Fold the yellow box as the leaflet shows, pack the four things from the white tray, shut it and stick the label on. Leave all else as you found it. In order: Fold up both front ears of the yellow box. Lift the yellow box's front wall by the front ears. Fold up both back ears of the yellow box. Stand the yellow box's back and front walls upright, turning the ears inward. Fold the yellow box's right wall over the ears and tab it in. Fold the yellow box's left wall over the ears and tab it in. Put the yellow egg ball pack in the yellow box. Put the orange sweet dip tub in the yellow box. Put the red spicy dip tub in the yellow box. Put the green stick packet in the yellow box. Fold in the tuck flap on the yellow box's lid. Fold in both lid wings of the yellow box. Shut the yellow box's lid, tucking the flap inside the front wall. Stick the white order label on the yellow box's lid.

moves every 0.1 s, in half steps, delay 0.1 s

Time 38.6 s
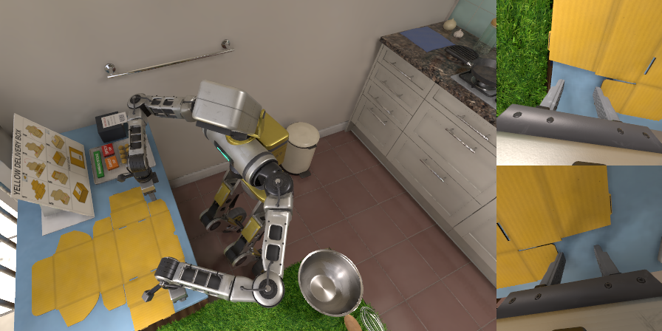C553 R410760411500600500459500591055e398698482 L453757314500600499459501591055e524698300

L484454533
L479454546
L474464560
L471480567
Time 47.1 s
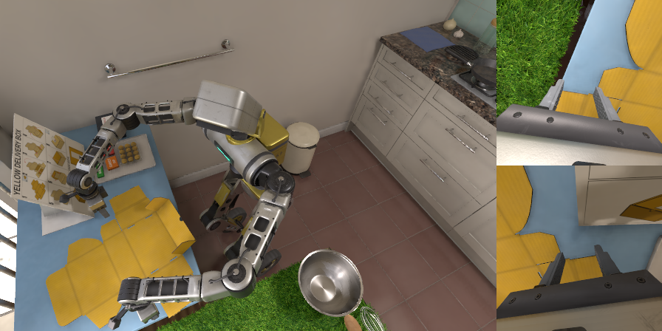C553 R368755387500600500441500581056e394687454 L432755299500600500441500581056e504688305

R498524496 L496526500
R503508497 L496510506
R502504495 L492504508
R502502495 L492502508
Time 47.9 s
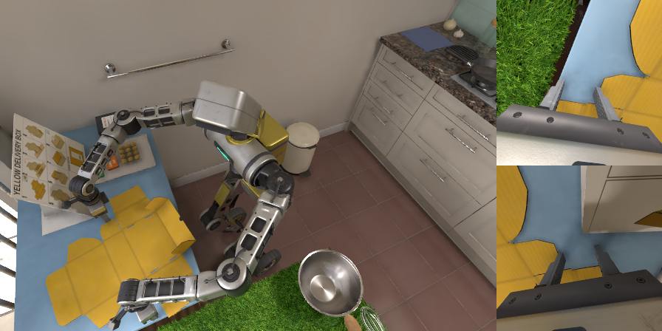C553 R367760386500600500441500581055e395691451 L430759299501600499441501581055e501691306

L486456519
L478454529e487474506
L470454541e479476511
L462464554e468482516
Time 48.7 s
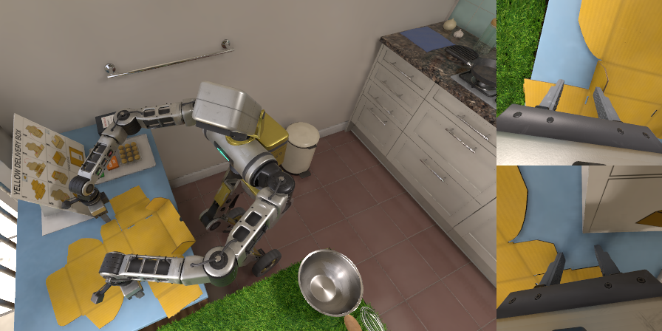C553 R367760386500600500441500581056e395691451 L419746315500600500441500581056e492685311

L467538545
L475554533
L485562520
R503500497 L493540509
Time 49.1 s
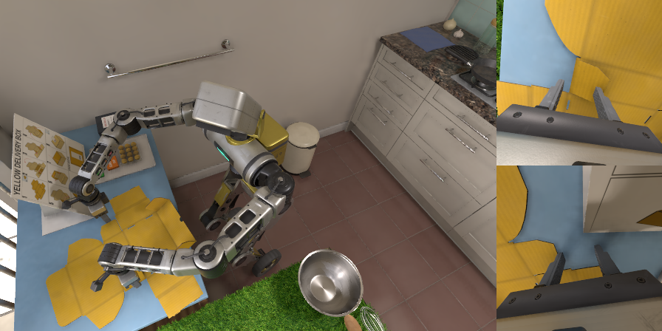C553 R367760385500600500441500581056e395691451 L413756324500600500441500581056e484690318

R504498494
R504492494 L499512503
R506480493
R509468490
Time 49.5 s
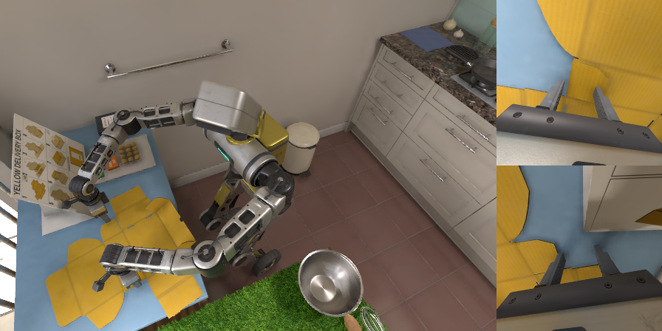C553 R368759385500600500441499581055e395691451 L412758324500600500441500581055e484692319

R512460484e499472494
R520454472e502470484
R530456459
R538468446
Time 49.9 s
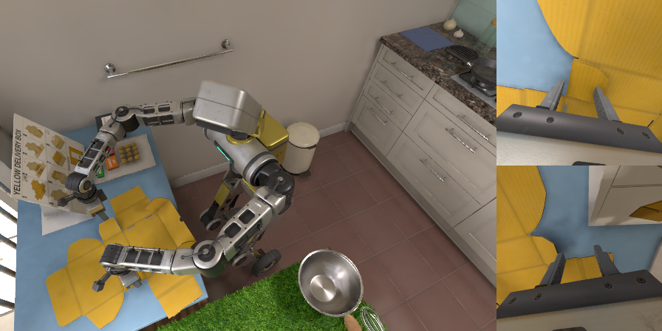C553 R370749382500600501442499581054e395686449 L412758324499600500441500581055e484692319

R542484442
R541498443
R538508446
R535524450
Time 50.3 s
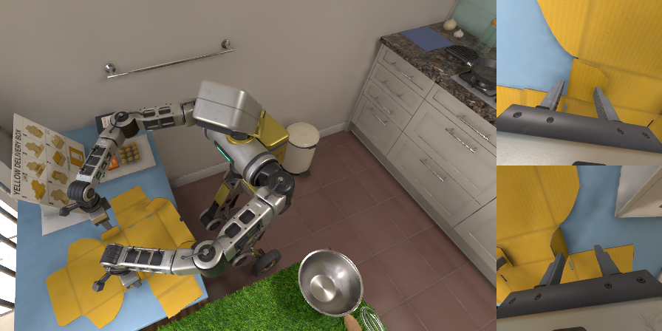C553 R379746370500600500441500581056e397684440 L412758324499600500441499581055e484692319

R531540456
R522556466
R515558478 L500506500
R506510489e505496487 L499478503
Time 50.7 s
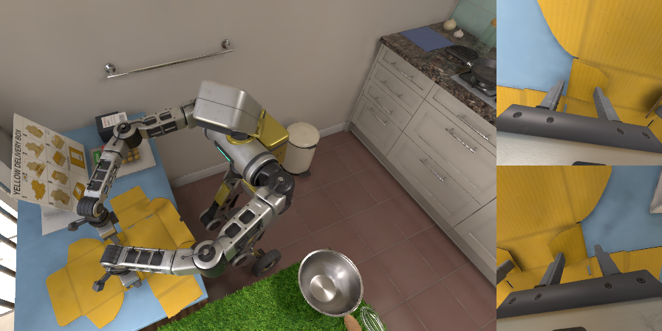C553 R385755361500600500441500581056e400689431 L412758324499600500441499581056e484692319

R504452494e498466496 L497446503
R503428497e497464503 L497430503
R505436502500496500511 L499440498501500497490
R515440524502476504500 L494462476506500493500
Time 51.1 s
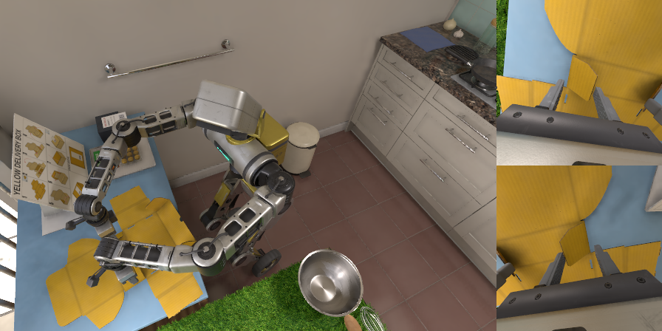C553 R386746360500600500441500581056e400685430 L412747325500600500441500581054e483687319

R531440545501452508520 L491486458510500487486
R544450557501426513500 L497512464511500484500
R555462561503406516511e484466568 L505530482511500484500
R562472562504396518500e488470567 L506524493507500491500
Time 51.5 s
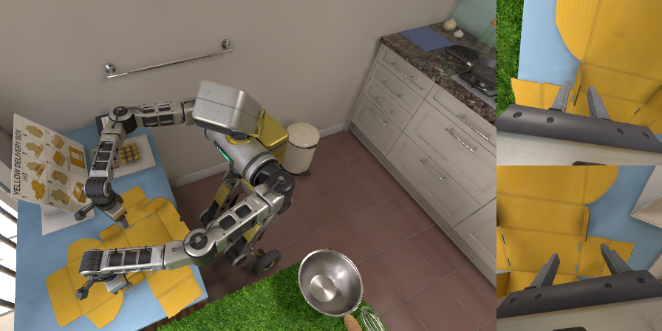C553 R392735368494600499417495556078e397678441 L411745318508599506441500581032e477686325

R567480563504394518510e491478565 L501508497501500497468
R568486562504394518500
R569496559505400517507
R558506549503424512500 L500500500500500500500
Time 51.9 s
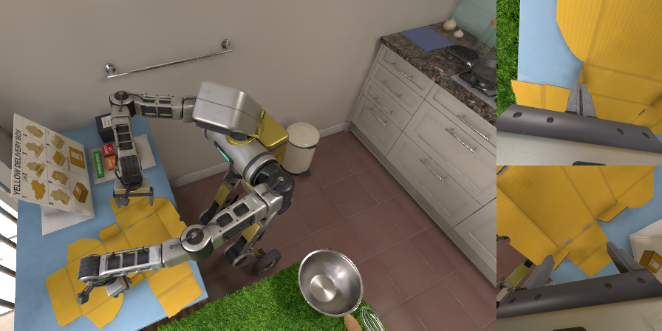C553 R409730383481598490407479471106e395673455 L411748317513599509441500581002e474688329

R544514535503452507500
R525510517503476503500
R509504505
hold
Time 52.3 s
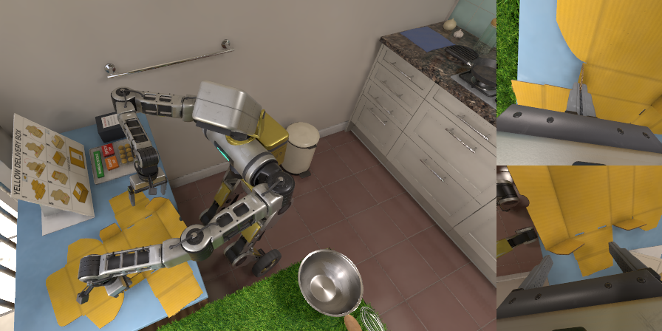C553 R417732389480597486422476443106e394674461 L411748317513599509441500581002e474688329

hold
hold
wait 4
R497520499
R492536497498498501500 L500502500
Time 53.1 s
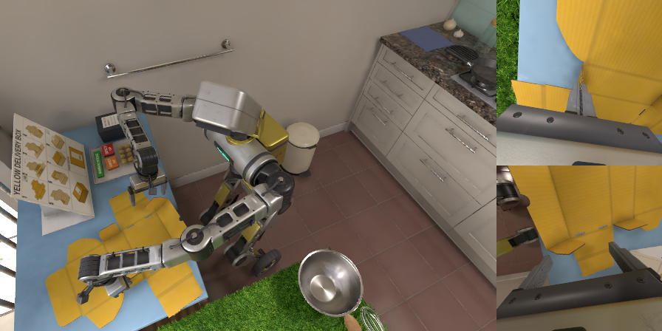C553 R417732389480597486421476443106e394674461 L411747317513599509441500581002e474688329

R489532494
R485518491500500500500
R480504485
R474494481
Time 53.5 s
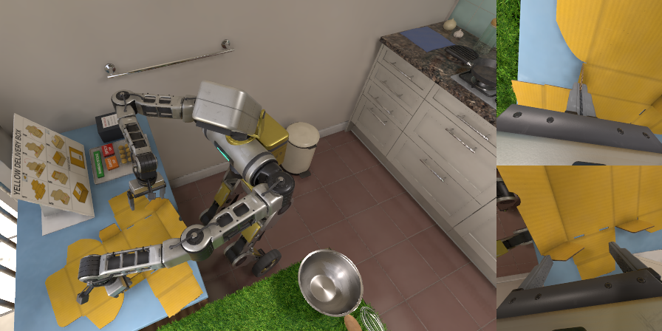C553 R414738388481597486422476442106e394677461 L411747317513599509441500581002e474688329

R471494478
R471498478e500494491
R468502477e500494491
R469506479 L498502501501502502500
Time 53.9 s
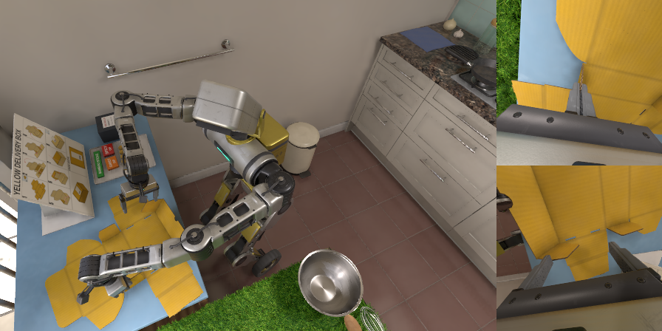C553 R409736384481597486422477442106e394676459 L412747317513599509441501581002e474688329

R475510483 L502498504495502509500
R478512485 L505494507489500516500e552482438
R481512486 L507492506486500519500
R482512488 L509490507485500522500
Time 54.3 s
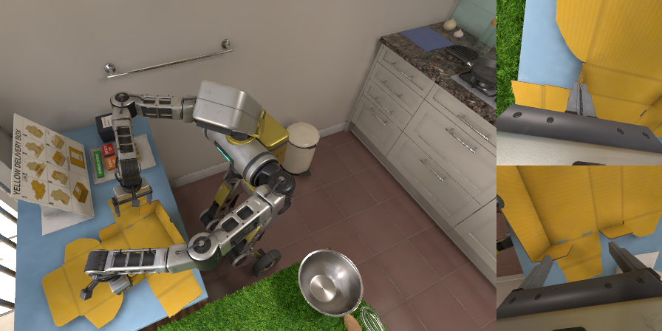C553 R404736380482597486422477442105e394676457 L412746318505600503441501580002e480686322

R481514486 L513488510480502528500
R478516485 L516488512475502533500
R484516489 L520488515471502539500
L523490518469502544500
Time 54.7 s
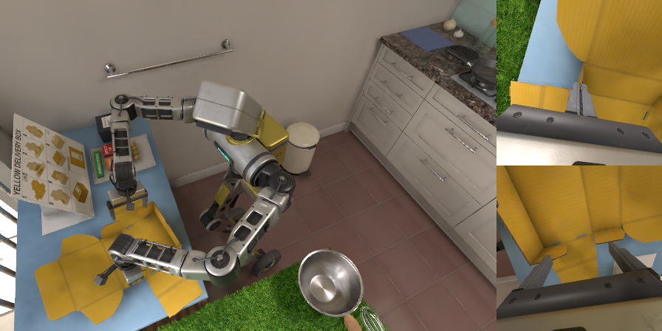C553 R400737377482597486421477443105e394677455 L416744320482597486440501580002e493683311

R497510499 L527492521467502545500
R498510501 L527496523465502546500
R498514501503500497500 L525500522470502541500
R497518499509500490500 L520502520476502535500
